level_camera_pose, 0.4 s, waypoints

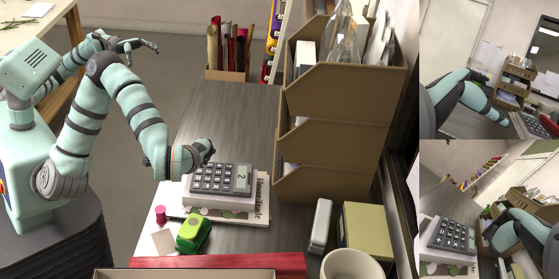R -12 734 819, 21 92 33, 50 -39 77, 0, tips 18 37 67, 15 40 104, 5 36 63. L -222 696 1298, 50 25 -83, -85 32 -42, 81, tips 13 10 103, 18 -89 104, 3 -89 105. Camera 951, 0 63 78, 100 0 0
R497684455521592533550461577000t500500500i500500500m500500500 L445674575550525417415532458081t500500500i500500500m500500500

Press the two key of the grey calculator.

L445674575550525417415531458081
